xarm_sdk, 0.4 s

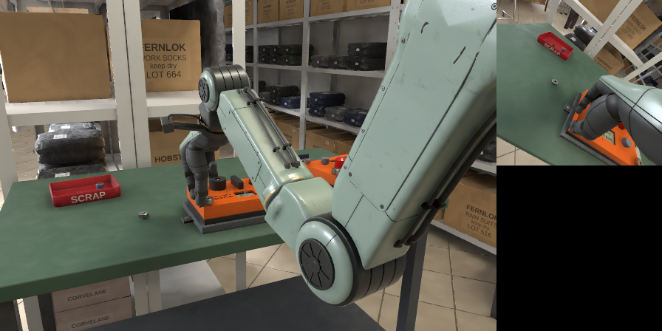R 652 116 77, 0 0 -100, 100 6 0, 9, tips 20 36 149, 21 76 150, 8 53 90, -13 48 80. Base. Camera -111 281 367, 90 -33 -28, -34 -94 0
arm.set_servo_cartesian([652.4, 115.8, 77.0, 179.9, -0.1, 93.2])
arm.set_gripper_position(63)
arm.move_thumb(20.0, 36.5, 148.5)
arm.move_index(21.0, 75.6, 150.0)
arm.move_middle(8.3, 52.7, 89.7)
arm.move_ring(-13.2, 48.3, 79.6)
base.move(0.0, 0.0, 0.0)

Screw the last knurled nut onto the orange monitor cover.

arm.set_servo_cartesian([661.1, 125.3, 93.0, 179.9, -0.1, 92.7])
arm.set_gripper_position(126)
arm.move_thumb(19.6, 30.8, 148.4)
arm.move_index(20.0, 81.6, 150.0)
arm.move_middle(8.2, 52.7, 89.8)
arm.move_ring(-13.2, 48.3, 79.7)
base.move(-0.1, 0.0, 0.0)
